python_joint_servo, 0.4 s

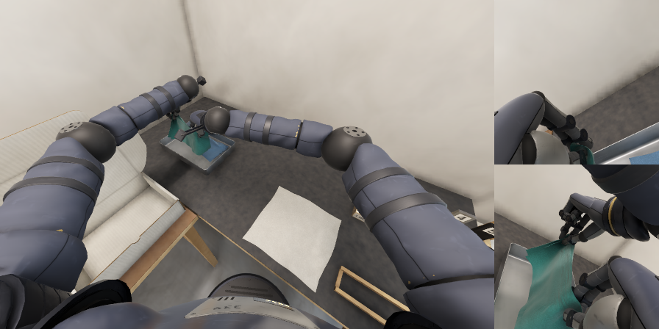R joints 83 -4 -91 71 -140 46 -125, 608 231 1027, 26 21 -94, 72 60 34, 0, tips 18 43 123, 24 57 126, 7 53 124, -10 43 56, -22 42 51. L joints 82 30 -81 59 30 -94 93, 717 381 1027, 10 24 -97, -37 -89 -26, 0, tips 14 -38 124, 25 -48 125, 6 -50 125, -10 -43 56, -22 -42 51. Torso joints 730. Base. Head 5 50. Camera 127 7 1437, 64 6 -77, 9 -100 0
right.servo_j([1.449, -0.075, -1.581, 1.244, -2.447, 0.799, -2.180])
right.gripper.move(0.000)
right.move_thumb(0.018, 0.043, 0.123)
right.move_index(0.024, 0.057, 0.126)
right.move_middle(0.007, 0.053, 0.124)
right.move_ring(-0.010, 0.043, 0.056)
right.move_little(-0.022, 0.042, 0.051)
left.servo_j([1.425, 0.529, -1.418, 1.028, 0.516, -1.649, 1.628])
left.gripper.move(0.000)
left.move_thumb(0.014, -0.038, 0.124)
left.move_index(0.025, -0.048, 0.125)
left.move_middle(0.006, -0.050, 0.125)
left.move_ring(-0.010, -0.043, 0.056)
left.move_little(-0.022, -0.042, 0.051)
torso.move(0.730)
base.move(0.000, 0.000, 0.000)
head.move(0.086, 0.871)

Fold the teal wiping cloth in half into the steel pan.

right.servo_j([1.448, -0.076, -1.583, 1.241, -2.446, 0.786, -2.188])
right.move_thumb(0.017, 0.057, 0.117)
right.move_index(0.022, 0.046, 0.122)
right.move_middle(0.006, 0.046, 0.121)
right.move_ring(-0.011, 0.043, 0.055)
right.move_little(-0.021, 0.042, 0.051)
left.servo_j([1.424, 0.531, -1.416, 1.026, 0.516, -1.652, 1.630])
left.move_thumb(0.017, -0.058, 0.117)
left.move_index(0.021, -0.040, 0.121)
left.move_middle(0.005, -0.041, 0.120)
left.move_little(-0.021, -0.042, 0.051)
head.move(0.088, 0.872)
